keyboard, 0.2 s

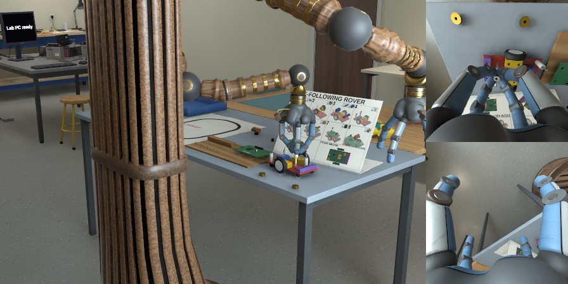R 627 500 1663, 0 100 0, -64 0 77, 195, tips 0 -110 179, 109 0 179, 0 109 179, -109 0 179. L 313 584 1984, 0 100 0, -100 0 9, 8, tips 0 13 178, 14 0 178, 0 -15 178, -14 0 178. Base. Camera 1467, 0 27 96, 100 1 0

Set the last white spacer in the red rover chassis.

L> f3 x8
